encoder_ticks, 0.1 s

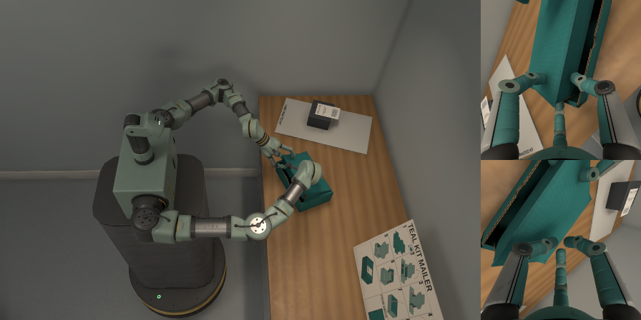R joints 86 7 -77 60 111 -78 36, 659 88 1010, 23 51 -83, 74 46 49, 12, tips 0 -14 146, 12 7 147, -12 7 146. L joints 71 51 -76 123 67 -83 155, 566 186 960, 66 -20 -72, -47 -86 -19, 44, tips 0 26 150, 27 -18 146, -25 -18 146. Torso joints 364. Base. Camera 344 -770 2356, 1 57 -82, 100 -2 0
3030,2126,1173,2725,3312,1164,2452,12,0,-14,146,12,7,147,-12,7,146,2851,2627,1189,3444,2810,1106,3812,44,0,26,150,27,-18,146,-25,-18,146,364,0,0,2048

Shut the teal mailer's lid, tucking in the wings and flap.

3024,2119,1163,2744,3293,1176,2476,12,0,-14,146,13,7,147,-12,7,146,2844,2626,1187,3449,2794,1101,3823,29,0,23,149,20,-16,144,-21,-16,145,363,0,0,2048
